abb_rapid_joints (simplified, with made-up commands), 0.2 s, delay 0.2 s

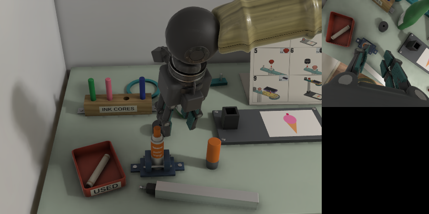R joints 113 20 69 94 94 73 -105, 817 42 156, 29 -4 -96, -6 -100 3, 41. Torso joints 426. Camera 277 315 663, 72 -32 -62, -40 -92 0
MoveAbsJ [112.8,20.0,68.7,93.7,94.0,72.9,-105.3], v10, fine, tool0;
g_MoveTo 41.1;
Set_torso [426.4];

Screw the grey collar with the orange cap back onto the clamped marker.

MoveAbsJ [110.4,24.4,71.0,90.8,104.1,78.1,-124.8], v150, fine, tool0;
g_MoveTo 49.5;
